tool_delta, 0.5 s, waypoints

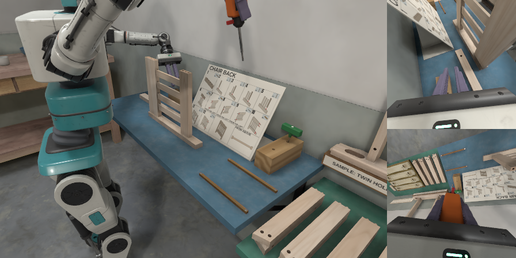R 117 46 669, 43 90 4, -26 8 96, 42. L -93 425 1259, 27 77 -57, -91 0 -42, 20. Base. Camera 563, 0 49 87, 100 -1 0

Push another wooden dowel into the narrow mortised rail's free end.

R499497498501500500490 L413479475501430494500
